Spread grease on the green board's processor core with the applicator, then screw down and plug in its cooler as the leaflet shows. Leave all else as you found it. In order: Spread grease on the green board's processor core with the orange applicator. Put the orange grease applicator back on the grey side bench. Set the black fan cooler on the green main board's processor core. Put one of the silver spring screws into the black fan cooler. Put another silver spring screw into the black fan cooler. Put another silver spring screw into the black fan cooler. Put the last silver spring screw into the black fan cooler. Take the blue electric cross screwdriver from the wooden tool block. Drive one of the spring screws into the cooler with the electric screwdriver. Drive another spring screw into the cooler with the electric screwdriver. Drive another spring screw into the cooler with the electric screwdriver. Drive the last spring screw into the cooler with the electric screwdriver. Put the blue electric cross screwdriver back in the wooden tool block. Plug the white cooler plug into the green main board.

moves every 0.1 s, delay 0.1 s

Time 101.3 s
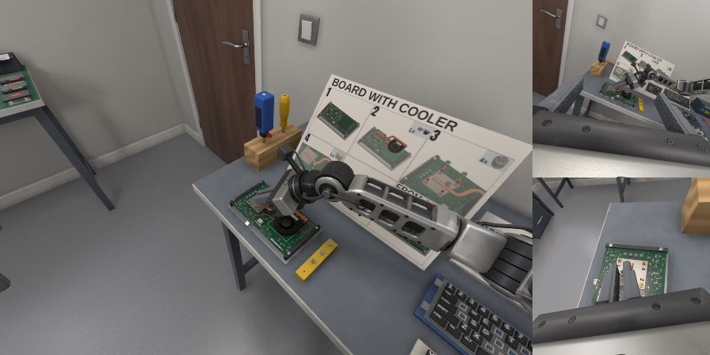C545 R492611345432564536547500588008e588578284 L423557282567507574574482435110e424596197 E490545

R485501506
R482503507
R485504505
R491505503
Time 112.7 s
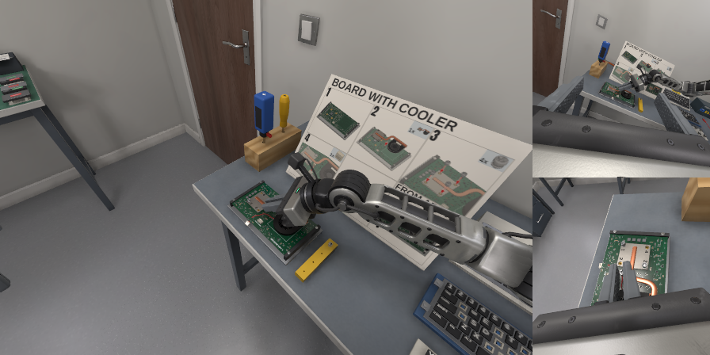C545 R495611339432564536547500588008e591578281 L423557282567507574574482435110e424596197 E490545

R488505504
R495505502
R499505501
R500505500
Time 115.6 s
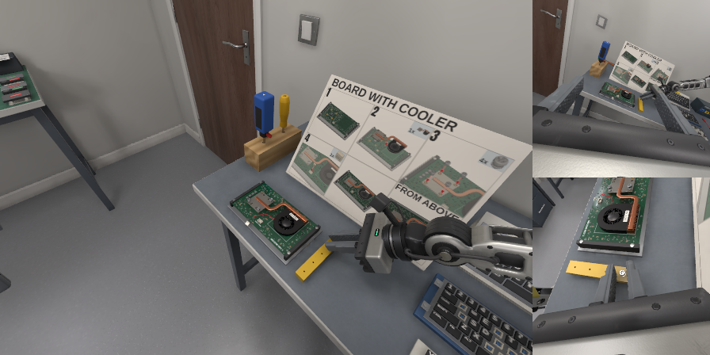C545 R533618318432564536547500588017e621548260 L423557282567507574574482435110e424596197 E490545

hold
R500500500500500500483
hold
hold
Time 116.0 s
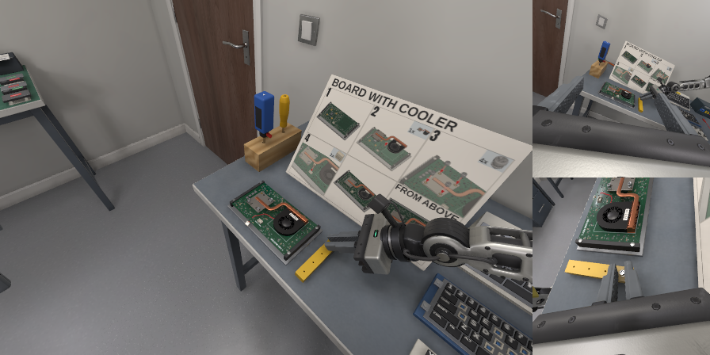C545 R533618318432565536547500588008e621548260 L423557282567507574574482435110e424596197 E490545

hold
R500498500
R500488500
R498478503
R487478515
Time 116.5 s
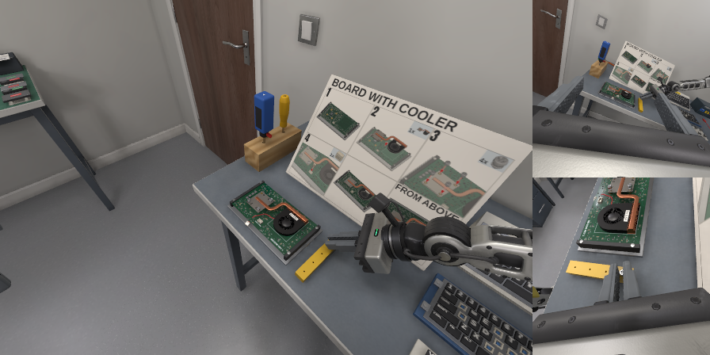C545 R533615318432565536547500588008e622546260 L423557282567507574574482435110e424596197 E490545

R475484530
R467491539
R465495542
R464497542
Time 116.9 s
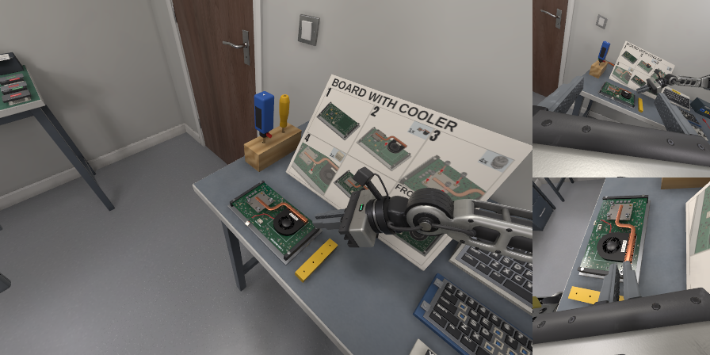C545 R522609330432565535546501589008e613561269 L423557282567507574574482435110e424596197 E490545

R464499541e463528534
R465502537
R468504532
R474506523
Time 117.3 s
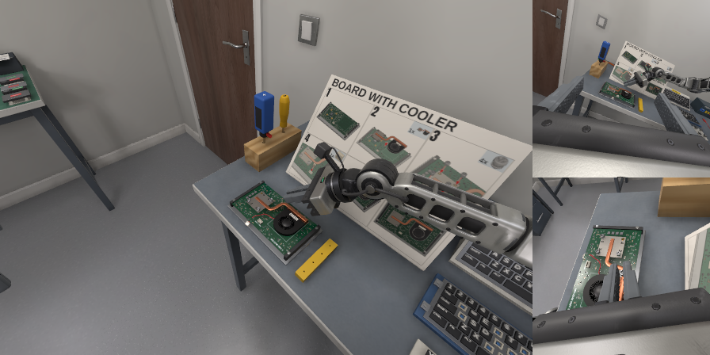C545 R507609347432565535546501589008e597572282 L423557282567507574574482435110e424596197 E490545

R481506515
R490503507
hold
R501500500
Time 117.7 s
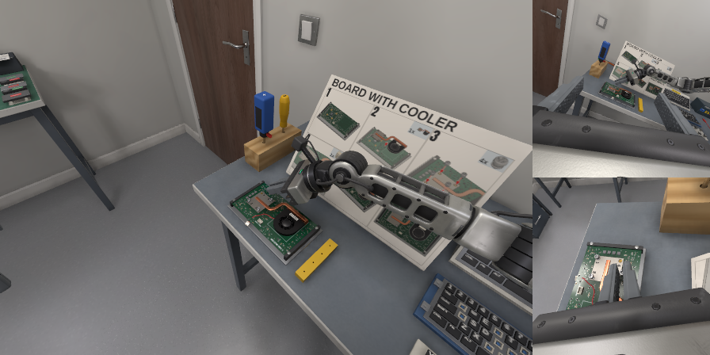C545 R500611352432565535547500588008e591574286 L423557282567507574574482435110e424596197 E490545

hold
hold
hold
R492501503
R484502506
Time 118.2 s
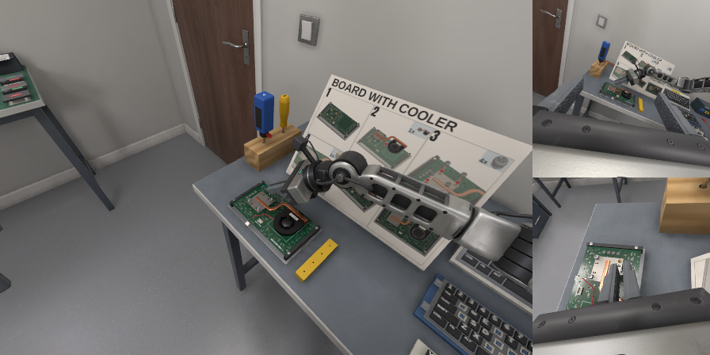C545 R500611353432565536547500588008e590574286 L423557282567507574574482435110e424596197 E490545

R482503507
R486504506
R491505503
R496505501
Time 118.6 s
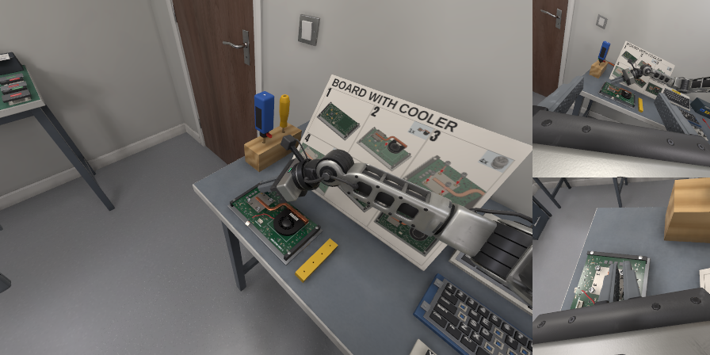C545 R493613355432565535547500588008e584576289 L423557282567507574574482435110e424596197 E490545

R499505500
R500505500
R500504500
R500503500
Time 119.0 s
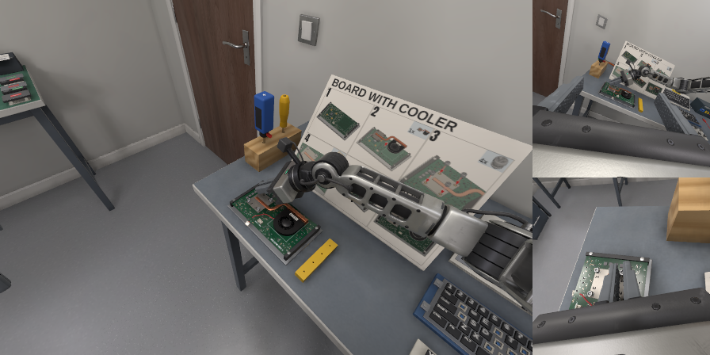C545 R492615355432565535547500588008e584577289 L423557282567507574574482435110e424596197 E490545

hold
hold
R501501500
R502502501
R501502501
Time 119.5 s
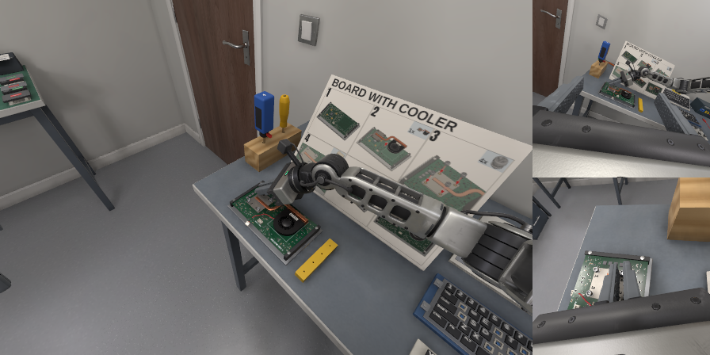C545 R492615355432564536547500588008e584577288 L423557282567507574574482435110e424596197 E490545

R501502502
R500502502
hold
R499502501
R499502500
